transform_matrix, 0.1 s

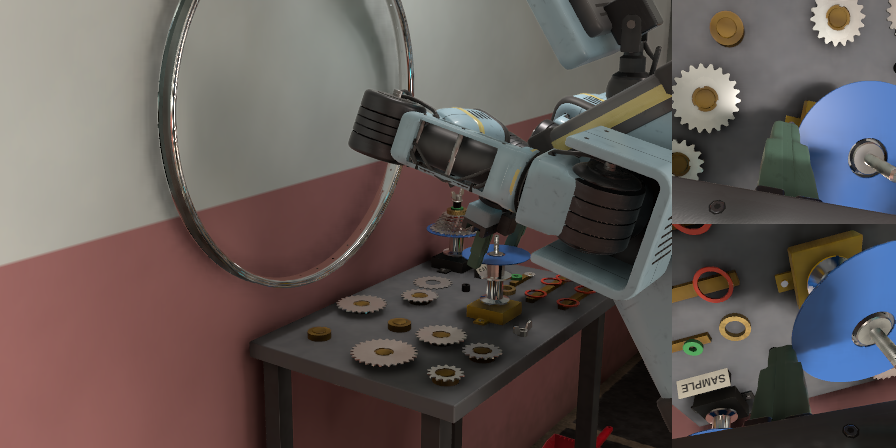R 414 -187 128, 32 10 -94, -2 100 9, 0. L 413 -43 128, 32 -2 -95, -1 -100 1, 0. Base. Camera -356 1330 620, 60 -76 -26, -79 -62 -1
right matrix: -0.946 -0.019 0.324 0.414 0.012 0.995 0.096 -0.187 -0.324 0.095 -0.941 0.128; gripper: 0.000
left matrix: 0.948 -0.010 0.318 0.413 -0.005 -1.000 -0.016 -0.043 0.318 0.013 -0.948 0.128; gripper: 0.000
base: 0.000 0.000 0.000

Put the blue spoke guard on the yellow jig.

right matrix: -0.946 -0.022 0.324 0.414 0.013 0.994 0.107 -0.185 -0.325 0.105 -0.940 0.123
left matrix: 0.948 -0.013 0.319 0.412 -0.004 -1.000 -0.026 -0.045 0.319 0.023 -0.948 0.124
